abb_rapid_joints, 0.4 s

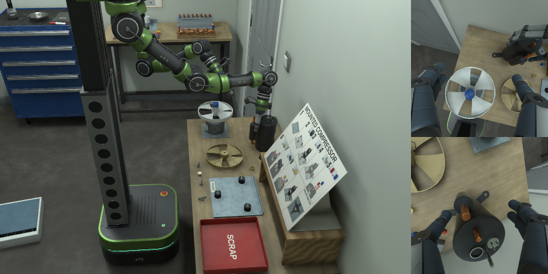R joints -9 39 52 -20 -106 -69, 659 -125 980, -2 29 -96, 29 92 28, 102, tips 0 -61 146, 12 59 147, -12 59 147. L joints -27 0 123 17 -76 117, 519 14 1100, 52 8 -85, 16 -99 0, 120, tips 0 69 146, 12 -68 147, -12 -68 147. Torso joints 771. Base. Camera 271 -1675 2017, 7 81 -59, 100 -8 1
T_ROB_R: MoveAbsJ [-9.0,39.0,52.0,-20.0,-105.7,-69.5], vmax, fine, tool0;
T_ROB_R: g_MoveTo 102.3;
T_ROB_R: Set_thumb [0.0,-60.5,146.0];
T_ROB_R: Set_index [11.5,59.0,146.9];
T_ROB_R: Set_middle [-11.5,58.7,146.8];
T_ROB_L: MoveAbsJ [-26.9,-0.2,122.9,16.8,-75.8,117.1], vmax, fine, tool0;
T_ROB_L: g_MoveTo 119.7;
T_ROB_L: Set_thumb [0.0,69.1,145.7];
T_ROB_L: Set_index [11.5,-67.7,146.9];
T_ROB_L: Set_middle [-11.5,-67.7,146.9];
Set_torso [771.0];
Set_base [0.0,0.0,0.0];

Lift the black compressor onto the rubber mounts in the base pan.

T_ROB_R: MoveAbsJ [-9.0,39.2,50.0,-19.8,-103.9,-68.8], vmax, fine, tool0;
T_ROB_R: Set_thumb [0.0,-60.8,145.9];
T_ROB_R: Set_index [11.5,59.3,146.9];
T_ROB_R: Set_middle [-11.5,59.1,146.8];
T_ROB_L: MoveAbsJ [-26.9,-0.2,122.9,16.7,-75.8,117.2], vmax, fine, tool0;
T_ROB_L: Set_thumb [0.0,69.2,145.6];
T_ROB_L: Set_index [11.5,-67.8,146.8];
T_ROB_L: Set_middle [-11.5,-67.8,146.8];
Set_base [0.0,0.1,0.0];
